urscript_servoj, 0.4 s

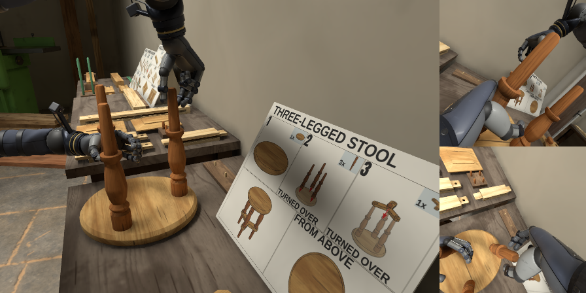R joints 106 13 -103 86 94 -72 53, 525 28 273, -35 -13 -93, 87 32 -38, 38, tips 15 20 124, 24 73 125, 6 73 125, -10 40 66, -21 39 60. L joints -17 30 -14 115 115 -29 -13, 394 74 151, 1 -99 -12, -99 1 -16, 58, tips 18 -13 121, 21 -86 126, 4 -86 125, -13 -86 121, -28 -89 109. Torso joints 697. Base. Camera 260 -635 437, 47 80 -37, 86 -51 -2
servoj([1.8478, 0.2207, -1.8011, 1.4980, 1.6469, -1.2638, 0.9227]) # right
rq_move(155) # right
set_thumb([0.015, 0.020, 0.124]) # right
set_index([0.024, 0.073, 0.125]) # right
set_middle([0.006, 0.073, 0.125]) # right
set_ring([-0.010, 0.040, 0.066]) # right
set_little([-0.021, 0.039, 0.060]) # right
servoj([-0.2973, 0.5263, -0.2440, 2.0066, 2.0064, -0.5103, -0.2319]) # left
rq_move(100) # left
set_thumb([0.018, -0.013, 0.121]) # left
set_index([0.021, -0.086, 0.126]) # left
set_middle([0.004, -0.086, 0.125]) # left
set_ring([-0.013, -0.086, 0.121]) # left
set_little([-0.028, -0.089, 0.109]) # left
set_torso([0.697])
set_base([0.000, 0.000, 0.0000])

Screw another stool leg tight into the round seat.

servoj([1.8472, 0.2189, -1.8016, 1.4977, 1.6459, -1.2634, 0.9267]) # right
rq_move(154) # right
set_thumb([0.014, 0.020, 0.124]) # right
set_little([-0.021, 0.039, 0.059]) # right
servoj([-0.3496, 0.6062, -0.1108, 2.0148, 2.0950, -0.5901, -0.2076]) # left
rq_move(88) # left
set_thumb([0.015, -0.008, 0.124]) # left
set_middle([0.004, -0.086, 0.126]) # left
set_little([-0.027, -0.089, 0.110]) # left
set_base([0.000, 0.000, -0.0004])
